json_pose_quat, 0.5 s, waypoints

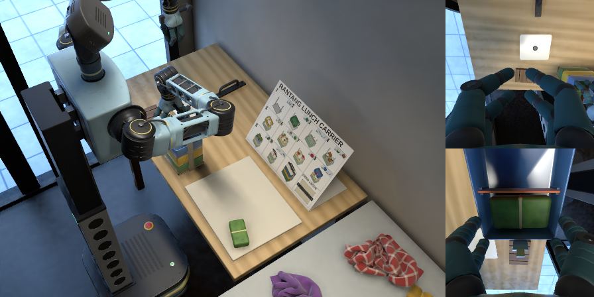R 313 70 976, 0 0 -100, -100 -2 0, 104, tips 19 -60 131, 19 61 131, -19 55 133, -19 -55 133. L 465 305 1146, 0 0 -100, 2 -100 0, 14, tips 19 15 131, 19 -15 131, -19 -15 131, -19 15 131. Base. Camera -182 -1055 2312, 34 53 -78, 84 -54 0
{"right": {"position": [0.313, 0.070, 0.976], "rotation": [0.001, 0.714, -0.700, -0.001], "gripper": 0.104, "thumb": [0.019, -0.060, 0.131], "index": [0.019, 0.061, 0.131], "middle": [-0.019, 0.055, 0.133], "ring": [-0.019, -0.055, 0.133]}, "left": {"position": [0.465, 0.305, 1.146], "rotation": [0.001, -1.000, -0.008, 0.000], "gripper": 0.014, "thumb": [0.019, 0.015, 0.131], "index": [0.019, -0.015, 0.131], "middle": [-0.019, -0.015, 0.131], "ring": [-0.019, 0.015, 0.131]}, "base": [0.000, 0.000, 0.000]}

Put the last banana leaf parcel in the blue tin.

{"right": {"position": [0.312, 0.063, 0.988], "rotation": [0.001, 0.720, -0.694, -0.001], "gripper": 0.110, "thumb": [0.019, -0.065, 0.131], "index": [0.019, 0.065, 0.131], "middle": [-0.019, 0.065, 0.132], "ring": [-0.019, -0.065, 0.132]}}
